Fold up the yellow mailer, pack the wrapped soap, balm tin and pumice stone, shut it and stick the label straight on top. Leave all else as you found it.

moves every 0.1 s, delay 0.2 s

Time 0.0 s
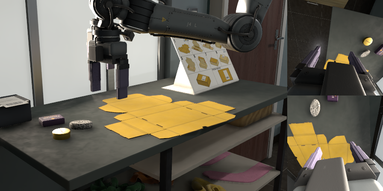C515 R464552549500600500429500570094e436457612 L480553458500600500429500570094e565516481

hold
R500498500 L500498500
R500492500e500492500 L500492500e500492500
R500485500e500484500 L500485500e500484500
R499479500e500480500 L499479500e500479500
R500475500e500478500 L500475500e499479500
R500476500e500478500 L500475500e499479500
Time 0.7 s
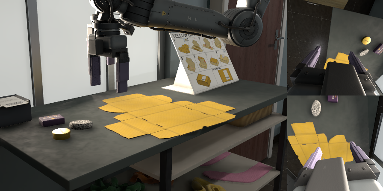C515 R464546549500600500429500570094e436451612 L480547458500600500429500570094e565510481

R500479500e500479500 L500479500e500480500
R500479500e500480500 L500480500e500480500
R500480500e500480500 L500480500e500480500
R500482500e500481500 L500481500e500480500
R500480500e500480500 L500480500e500480500
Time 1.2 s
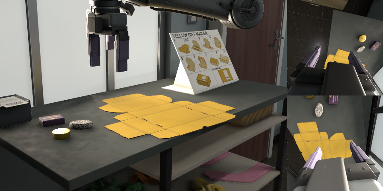C515 R464533549500600500429500570094e435439612 L480535458500600500429500570094e565499481

R500479500e500480500 L500480500e500480500
R500481500e500480500 L500481500e500480500
R500485500e500481499 L500485500e501480500
R500491500e500487499 L500491500e501485500
hold
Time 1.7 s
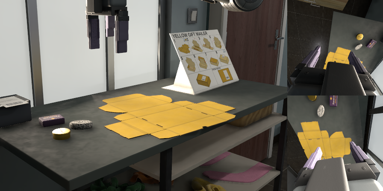C515 R464523549500600500429500570094e435428612 L480524458500600500429500570094e565488481

hold
hold
hold
hold
hold
Le501499496
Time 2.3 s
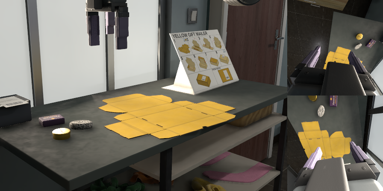C515 R464522549500600500429500570094e435427612 L480524458500600500429500570094e565486481

hold
Le501499492
hold
Le500499492
hold
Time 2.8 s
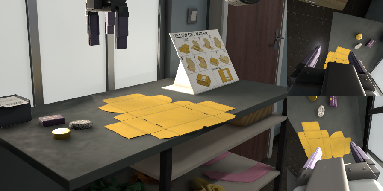C515 R464522549500600500429500570094e436427612 L480523458500600500429500570094e566486479

hold
hold
hold
B500500496
B499501490
B498502483
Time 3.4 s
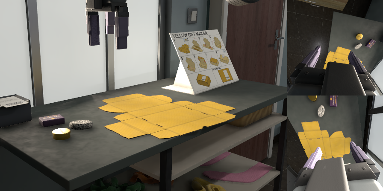C515 R464522550500600500429500570094e436427612 L479524458500600500429500570094e565485477

B497502477
B497503471
B497503466
B496504460
L500500500 B495504454
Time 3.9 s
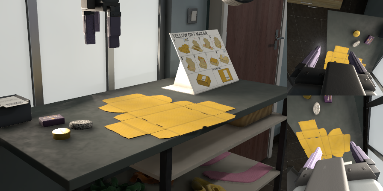C515 R467522559500600500436500577094e445427624 L474523467500600500436500577094e561485477

B495505449
B495505445
B494506440
B494506436
B493507432
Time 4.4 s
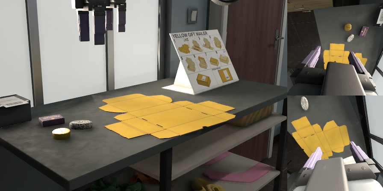C515 R477522578500600500453500588094e469427646 L465523486500600500453500588094e553485478

B493507429
B493507425
B493508423
B492508421
B492508419
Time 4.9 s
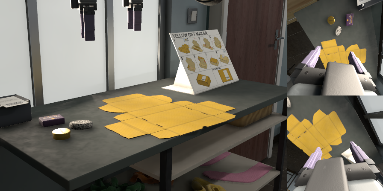C515 R496522600500600500479500598094e507427667 L459523514500600500479500598094e541485483

B492508418
B492508417
B492508417
B492508417
B492508418
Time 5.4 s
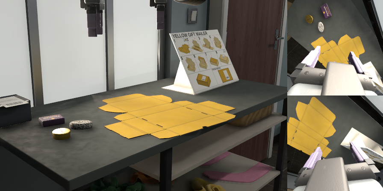C515 R525522616500600500511500599094e556427677 L462524547500600500511500599094e530485492

B492508419
B493508421
B493508423
B493508425
B493507428
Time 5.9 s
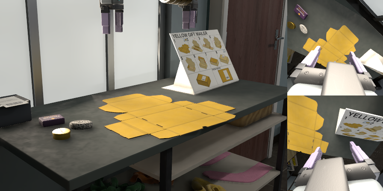C515 R556522623500600500541500591094e605427671 L475524577500600500541500591094e523485503

B493506432
B494506435
B494506439
B494506444
B495505449
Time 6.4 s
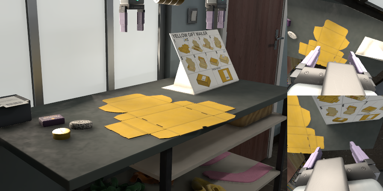C515 R585522621500600500565500576094e642427655 L495524599500600500565500576094e520485514

B496504454
B496504459
B496503465
B497503470
B498502476
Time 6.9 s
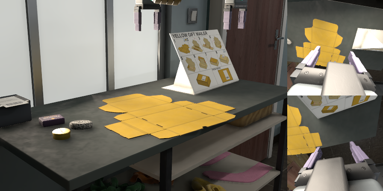C515 R600522617500600500576500565094e664427640 L507524608500600500576500565094e519485521

B498502483
B499501489
hold
hold
hold
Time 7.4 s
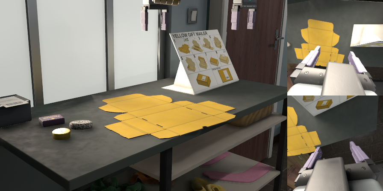C515 R605522614500600500579500561094e671427633 L512524612500600500579500561094e519485524

hold
hold
R485514492500500501460 L493511482500500500460
R470527484499500501460 L486523463501500499460
R464532479498500501460 L481529453501499499460
R466531482 L484527457
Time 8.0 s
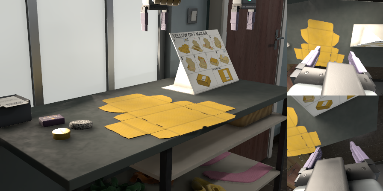C515 R601526613499600500579501561094e664433636 L511527607500600500579500561094e520489515

R466531483500499501460 L485526458500500499500
R465531481499499502466 L483527457501500499460
R466531481e465527496 L484527457501500499471
R467531482499500502500e465525493 L485527457500500499500
R465531483e466524491 L483526458500499499500
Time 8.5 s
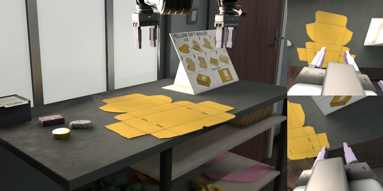C515 R582544602498600497579503561040e643451636 L501542582503600503579496561047e526493493

R466531482499500501500 L484526458501499499500
R465531482499499502500 L484527457
R466531482 L484527457501500499500
R467531483499500502500 L484526458
R468533484e469517482 L484526459
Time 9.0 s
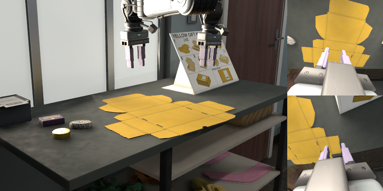C515 R561564590495600496578506562041e624464628 L492558556505600504578493562040e541491481

R475538490e472515482 L484527458501500499500
R483541495499499502500e480514482 L484529460
R492535500e489510486 L487536469e503499508
R498524502 L489541479500499500500e491502508
R499512502500500501500 L492535490501499499500e488503509
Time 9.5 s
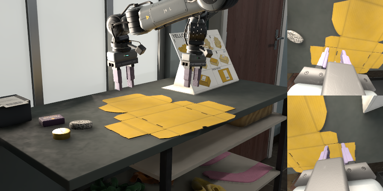C515 R549582585493600494578509562041e611472618 L484573535507600505578491562040e550490484

L496525498
R501500501 L498513502
hold
hold
hold
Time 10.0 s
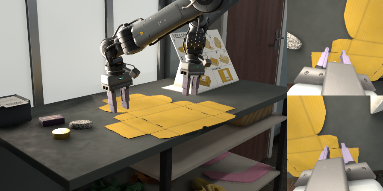C515 R549587586492599494578510562041e610473617 L481587532508599506578490562040e546491487

R498513499 L501513500
R497525499 L502525500
R497521497 L501521500500499500500
R498511498500500501500 L501511501
R499504500
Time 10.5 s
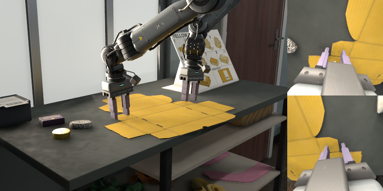C515 R548594585492599493578510562041e607476612 L482594532508599506577490563040e543491488

L501504501
hold
hold
R496502497 L505502504
R493500494 L508500507
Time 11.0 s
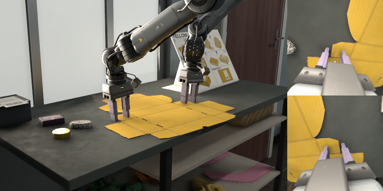C515 R547595585492600494577510562041e607476612 L482595532507600506577491563039e542491488

R492499494 L509499507
R496497497 L505497504
R496493497499500501500 L504493503
R495488496 L504489504
R494484495e501495508 L506486505
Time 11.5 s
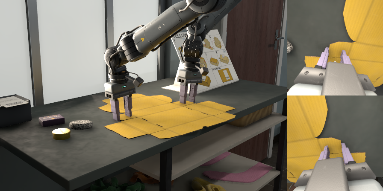C515 R546594584493600494578509562042e606476611 L483593533507600506577491563041e544491487

R493482494e500494508 L508484506
R490482492e499496506 L510483507
R491485492e499497503 L510486508
R498496498 L503498501
R507509504 L495511495
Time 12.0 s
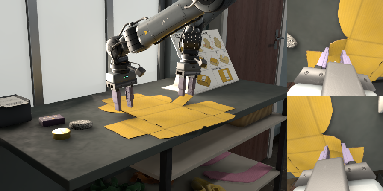C515 R543585582493600494578509562041e606474615 L485584535507600506577491563040e548490485

R510520507 L492521493
R508524506 L493523494501500499500
R500516500 L498515499
R493504494 L504506503
R490489492498500502500 L505501504
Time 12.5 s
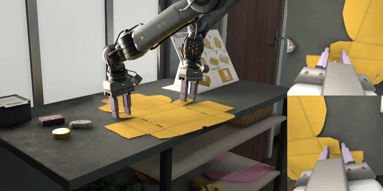C515 R546594584492599493577511562041e607476612 L483593533508599507577489563040e544491488

R487478489496500505500e506494511
R480473485494500508500e506494512
R474475479493500510490e504496507
R473483477493500509500
R476492480493500508500
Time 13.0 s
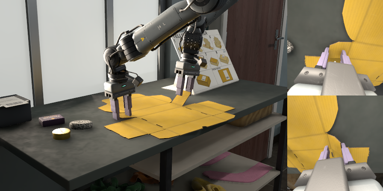C515 R538583578483598486576522561041e608474615 L484594534508599506577490563040e544491488

R476501482494500507500
R478510482495500506500
R481517485496500505500
R486521489497500504500
R493514494 Le495501493
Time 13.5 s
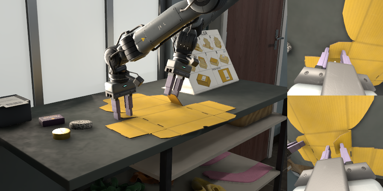C515 R525587567471593476572538558032e604478608 L484594534508599507577489563040e544491488

R498505498 Le489502485
Le485502482
Le484501483
Le483500484
Le481500484
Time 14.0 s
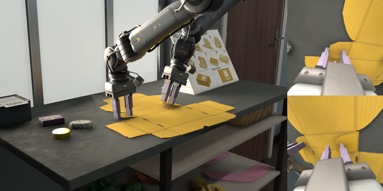C515 R524589566470592475572539558032e601479605 L484594534508599507577490563040e538492481

R500504500 L500500501e484500488
R499508499 L501500501e492500495
R500507499 L505492504502500498500e503500500
L510481508503500496500
L517475514505500493500
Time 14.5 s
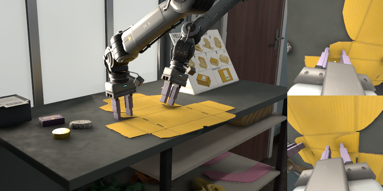C515 R524591566470592475572539558032e600479604 L485591534509599508577488563041e533491475

L524475518507501491491
L528483520508501491500
L527491519507500492500
R500504498 L524499518505500493500
L523508519504500494500
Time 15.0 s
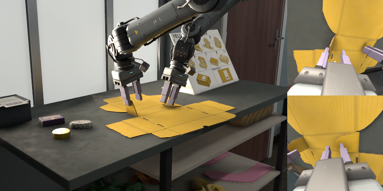C515 R524591567470592476572538558032e600479604 L496581543522596518575471560032e545491485

L520516516504500495500
L516522511504500495500
L509520506
L503514502
L501507500
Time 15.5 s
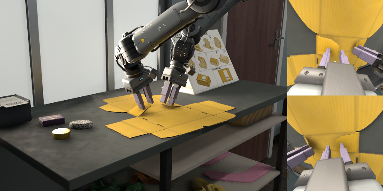C515 R524591567470592476572539558032e600479604 L505590551530592525572461558032e543492489

L501503500
hold
L501503500
hold
hold
L501503500
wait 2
R502495499501500499500e500497505 L500494499499500501500
R502484499502500498508e502494511 L500484499498500502509
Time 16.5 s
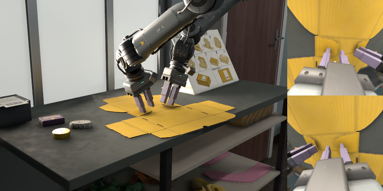C515 R524591567470592476572539558032e600479604 L505591551530592524572461558031e542492489

R502472500502500497500e506492516 L499472498498500503500
R506465501502500497500e509491519 L498465495498500503500e516496489
R516467501502500497500e516491520 L497467484497500503500e510496484
R527475498502500497500e521493517 L495474472497500503500e511495484
R535490493503500496500 L499490463497500503500e512494480
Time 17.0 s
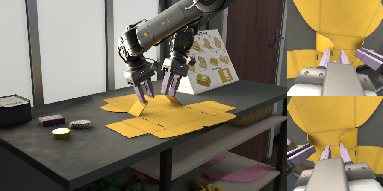C515 R528576567475595480574532559040e605475613 L504576548525595520574468560040e549490484

R539503487503500496500 L504503459497500503500
R539510483502500497500 L505510457497500503500
R538512483502500497500 L506512459498500503500
R538513484503500496500e516505496 L507512460498500504500
R538513484503500496500e514504496 L507512458497500504500
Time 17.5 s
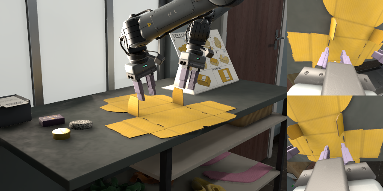C515 R546576561480597484575525561040e617476614 L506576528519597515575475561040e554486469

R538512484502500497500e515504496 L507512458497500503500
R539513484502500497500e515504495 L507512460498500503500
R538513484503500497500e514504494 L508512460498500503500
R537512484503500497500e512504493 L507512460497500503500
R529509488503500496500 L505510468497500504500
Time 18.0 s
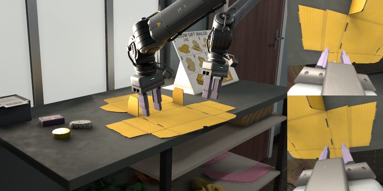C515 R567583552487599489577517562040e625479612 L510583506513599511577483562040e557478451

R520506492502500497500 L503506479497500504500
R509503496501500498500 L501503490
hold
R499500501
hold
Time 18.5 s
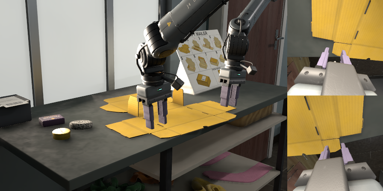C515 R579587547492599493578511562040e628480609 L512587493508599507577489563040e557474445

R501502500 L500502500
R501513500 L501512502
R502523500501501500500 L503522504500501500500
R501519499 L503519504
R498510498e493503496 L504510504
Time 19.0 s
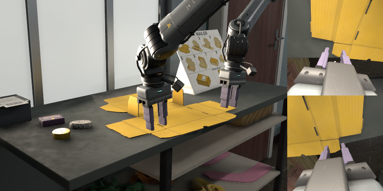C515 R579591548492599493578510562040e627482607 L512591494508599506577490563040e555476446

R495504496 L505504505
R493501495 L507501506
R493499495 L507499505
R495497497 L504497502
R496493497 L504494503
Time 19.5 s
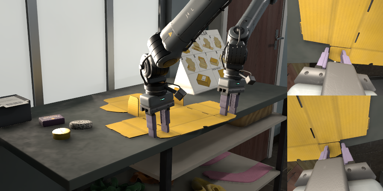C515 R578595546493600495578509562041e624483604 L515594496508600506578490562041e555476447

R496489496 L504490504
R494484495 L506485505
R492482494 L508483505
R490482492e498498503 L510484507
R490485492 L510486507
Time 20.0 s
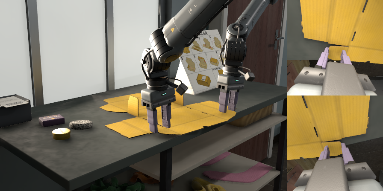C515 R577589545493600495578508562041e626482606 L515588497507600506578491562041e558474445

R497496498 L503498501
R506510505 L494511494
R509520508 L491521493
R507523506499500501500 L493524495
R500516500 L499516499
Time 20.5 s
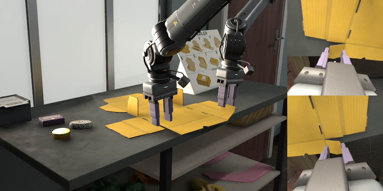C515 R577588546492600494578509562040e626482606 L515588496508600506578490562040e557474446

R494505494e492502496 L504505503
R490489492498500502500e496498503 L504500503
R486477490496500505500e502495509
R481473485494500508500e502495509
R475475480493500510491e499496506
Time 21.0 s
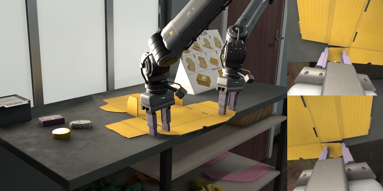C515 R576589544489599492578514562042e625482607 L514593496507600506578491562042e555476447

R473483479493500509500e494499501
R475492481494500508500e492502497
R476501482494500507500e490505492
R477510482495500506500e487507487
R480518485496500505500e487508483
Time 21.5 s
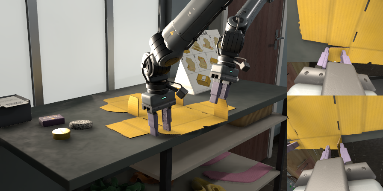C515 R564582535476595481574531559033e622482606 L515594497508599506578490562040e555476447

R486522489497500504500e489507482
R493519494e493505487 L501501501
R497512498e496504492 L503499502
R500506500e498502496 L507489505502500498500
R500505500 L512478509504500495500
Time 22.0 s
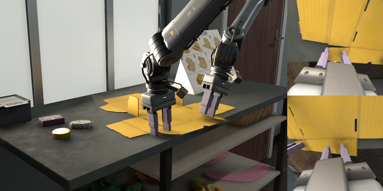C515 R556591529470592476572539558033e616485599 L515594497508599506578490562041e556476447

L520475515506501492500
R500504500 L526477520507501491491
L526484520507500491500
L524492518506500492500
L524502518506500493500
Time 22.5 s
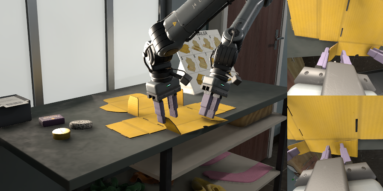C515 R556591529470592476572538558032e616485599 L524582504519597515576476560040e564474450

L523510517505500494500
L518518514504500495500
L514522511503500496500
L508518506
L503511502
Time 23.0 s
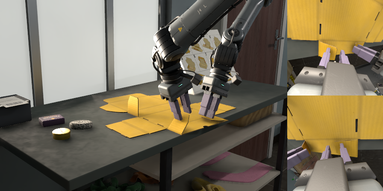C515 R556591529470592476572538558032e616485599 L536589513530592524572461557032e563477455

L500506500
hold
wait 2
L500504500
hold
hold
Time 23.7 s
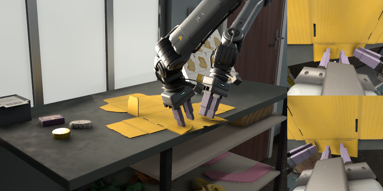C515 R556591529470592476572538558032e616485599 L537591514530592524572461557032e562478456

R501495500501500499500 L499494499499500501500
R502485501502500497500 L499484499498500502500e512492496
R504472502503500495500 L499476500499502503500e514489495
R507464504505500494500 L499472503499505503500
R516467500506500493500e508497506 L499471504499510504500
R525475493506500492468e509502498 L498473506498514506540
